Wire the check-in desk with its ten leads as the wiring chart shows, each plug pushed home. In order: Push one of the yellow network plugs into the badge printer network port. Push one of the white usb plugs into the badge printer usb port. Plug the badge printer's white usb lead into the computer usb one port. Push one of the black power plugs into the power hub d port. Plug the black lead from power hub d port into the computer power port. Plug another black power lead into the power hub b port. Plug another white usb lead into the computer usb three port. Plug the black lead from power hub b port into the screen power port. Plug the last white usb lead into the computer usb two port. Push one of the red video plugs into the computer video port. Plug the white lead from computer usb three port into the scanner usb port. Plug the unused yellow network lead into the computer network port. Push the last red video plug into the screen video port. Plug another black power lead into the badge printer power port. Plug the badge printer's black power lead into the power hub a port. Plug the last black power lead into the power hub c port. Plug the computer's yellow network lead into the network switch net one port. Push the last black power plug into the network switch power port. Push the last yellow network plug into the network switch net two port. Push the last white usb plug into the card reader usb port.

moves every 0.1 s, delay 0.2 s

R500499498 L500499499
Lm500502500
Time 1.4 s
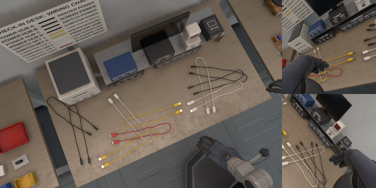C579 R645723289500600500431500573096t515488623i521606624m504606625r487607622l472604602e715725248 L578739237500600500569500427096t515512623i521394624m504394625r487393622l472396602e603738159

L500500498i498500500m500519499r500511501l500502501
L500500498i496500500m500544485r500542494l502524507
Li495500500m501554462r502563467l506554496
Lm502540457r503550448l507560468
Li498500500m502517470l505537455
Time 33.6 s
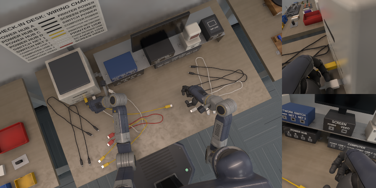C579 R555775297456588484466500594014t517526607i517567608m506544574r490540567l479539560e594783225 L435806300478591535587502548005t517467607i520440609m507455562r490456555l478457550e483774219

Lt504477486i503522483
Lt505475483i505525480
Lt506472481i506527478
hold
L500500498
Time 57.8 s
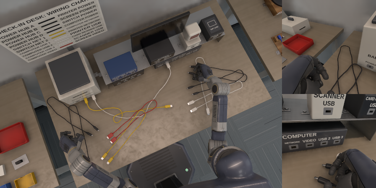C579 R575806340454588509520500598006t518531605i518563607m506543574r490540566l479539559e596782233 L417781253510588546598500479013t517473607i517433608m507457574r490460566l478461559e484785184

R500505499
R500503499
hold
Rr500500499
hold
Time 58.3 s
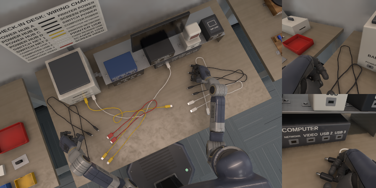C579 R575810340454588510520500598008t518530606i518563608m506543575r490540567l479539560e595783233 L417781253510588546598500479013t517473607i517433608m507457574r490460566l478461559e484785184

hold
hold
Rt499500501
R500500499i499501500
R500498499
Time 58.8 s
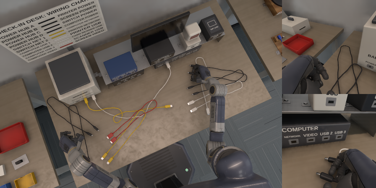C579 R575810340454588510520500598008t518530606i518563608m506543575r490540566l479539560e595783233 L416781253510588546598500479013t517473607i517433608m507457574r490460566l478461559e484785184

R500497499t500505500i501495500
Ri501495500
Ri500495500
Ri500495500
Rt501502498i501495497m500500499l500500499
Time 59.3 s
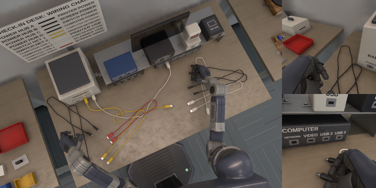C579 R575809340454588509520500598002t518534607i518560608m506543575r490540566l479539560e595783233 L417781253510588546598500479013t517473607i517433608m507457574r490460566l478461559e484785184

Rt502513492i503486491m500500497r500501498l500500497
Rt503522484i505479483r500500497l501500497
Rt503525483i505477482m500500497r500500497
Rt503526482i505475481m500500497r500500497l501501497
Rt503526481m500500497r500500497
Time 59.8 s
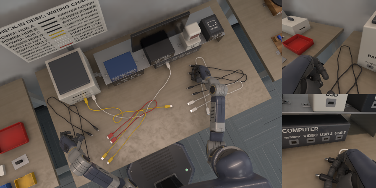C579 R575809340454588510520500598000t518535606i519558608m506543572r490540563l479539557e595783233 L417781253510588546598500479013t517473607i517433608m507457574r490460566l478461559e484785184

Ri506475480m500500497r500500497l500501498
Rm500500497r500500497l500500498
hold
Rm500500497r500501497l500501498
R500498499
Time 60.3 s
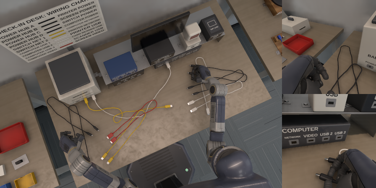C579 R575809340454588509520500598000t518536606i518558608m507543567r490540559l479540554e595783233 L417781253510588546598500479013t517473607i517433608m507457574r490460566l478461559e484785184

R500492499
R497483498500502499500i506474479m500501498r500501499l500501499
R485474493500505499500
R471472488500510500500e492502496
R458483484500515500500m500501499r499501499
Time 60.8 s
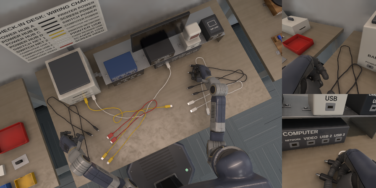C579 R574804339455589511523500597000t518536606i518558608m507544564r490542557l478542551e595783233 L417781253510588546598500479013t517473607i517433608m507457574r490460566l478461559e484785184

R452495481500518500500
R450500479499520500500
R451501480499522500500
R452502481500524500500
R452502481501524500500
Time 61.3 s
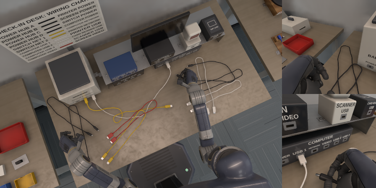C579 R550798330460589523552501585001t518536606i519558608m507545562r490543556l478542551e587784230 L416781253510588546598500479013t517473607i517433608m507457574r490460566l478461559e484785184

R452501481501524500500
R451501482500523500500e477483564
R450501482500521500500e461479556
R451502486500518500500
R454509500499513500500
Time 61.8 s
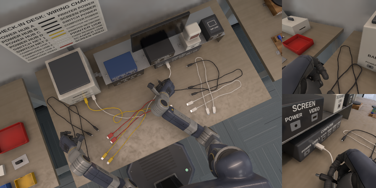C579 R523800320475588540584499555001t518536606i519558608m507545562r490543556l478542551e578777257 L417781253510588546598500479013t517473607i517433608m507457574r490460566l478461559e484785184

R460514512499509500500
R475513516499504501500
R490508513
R499503507
hold
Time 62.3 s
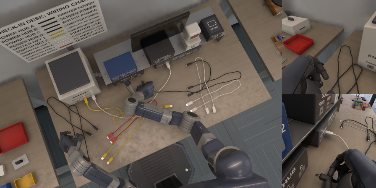C579 R503805324483589543593499538001t518536606i519558609m507545562r490543556l478542551e559769267 L416781253510588546598500479013t517473607i517433608m507457574r490460566l478461559e484785184

R501500499
hold
hold
R501499500
hold
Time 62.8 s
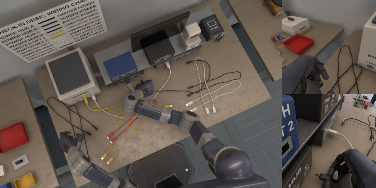C579 R503806325482589543592500538001t518536606i519558609m507545562r490543556l478542551e559769267 L416781253510588546598500479013t517473607i517433608m507457574r490460566l478461559e484785184

R502499500
hold
hold
hold
hold
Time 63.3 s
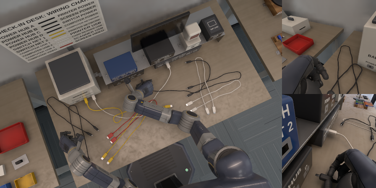C579 R503806325482589543592500539001t518536606i519558609m507545562r490543556l478542551e559769267 L416781253510588546598500479013t517473607i517433608m507457574r490460566l478461559e484785184

R500499500
R498498503500502500500
R496497505501503500500
R496498506501502501500
R497499507500502501500
R497499506
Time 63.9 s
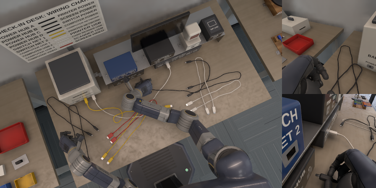C579 R502805327483588544593500536001t518536606i519558609m507545562r490543556l478542551e557767268 L416781253510588546598500479013t517473607i517433608m507457574r490460566l478461559e484785184

R498499505
R498498505
R498498504
R499499504
R499499503t503525482i506474478
